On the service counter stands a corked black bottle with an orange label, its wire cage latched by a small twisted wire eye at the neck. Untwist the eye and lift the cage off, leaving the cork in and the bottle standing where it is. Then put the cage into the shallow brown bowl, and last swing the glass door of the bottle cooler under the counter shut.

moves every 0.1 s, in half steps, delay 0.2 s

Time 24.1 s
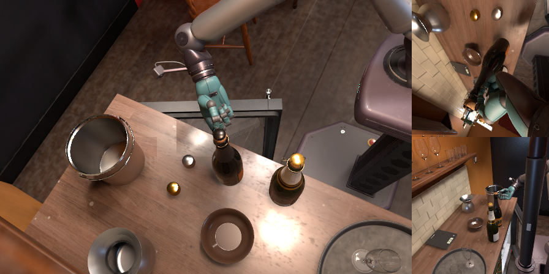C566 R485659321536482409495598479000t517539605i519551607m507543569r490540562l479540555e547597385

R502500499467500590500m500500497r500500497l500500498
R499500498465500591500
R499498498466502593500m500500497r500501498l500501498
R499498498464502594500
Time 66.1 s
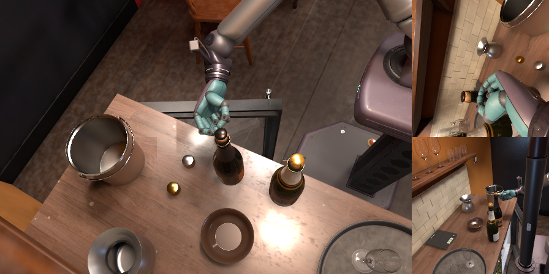C566 R485660322544492410420542457000t517539606i519551607m507544567r490540560l479540555e552600405

R502496499470500598500
R502496499470502598500
R502496499470500598500m500501498r499501499l500501499
R502496499470502598500e468596521
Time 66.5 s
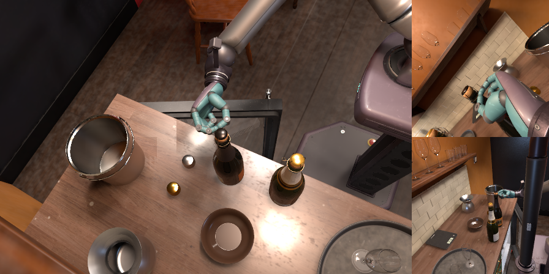C566 R485660321545503411412484455000t517539606i519551607m507544564r491541558l479541552e548616417

R502496499469500598500
R502496499469500598500r500501499l500500499
R503496501471500589500
R503498501475500575500
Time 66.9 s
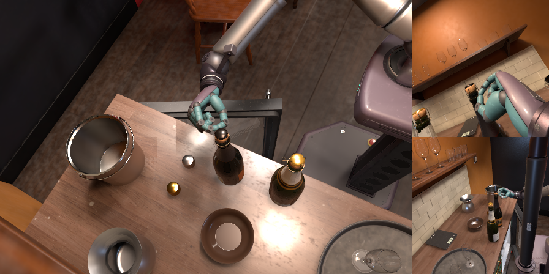C566 R484660321541511409433437462000t517539606i519551608m507545563r490542557l478542552e543630420

R504498500483500554500
R504500500491500533500
hold
hold
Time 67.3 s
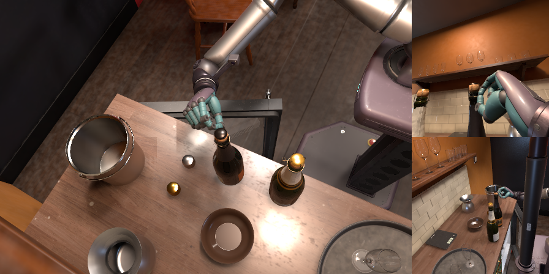C566 R484659321536515408458414470000t517539606i519551608m507545563r490542556l478541551e540639419

hold
R506500499500500500500
hold
hold
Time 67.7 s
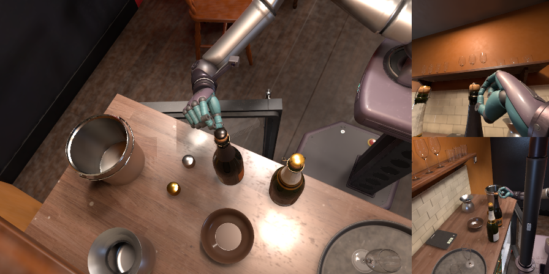C566 R483659321535515408461413471000t517539606i519552608m507545563r490542556l478541551e540639419

hold
hold
Rt502510495i502490493
Rt500499500i500499500
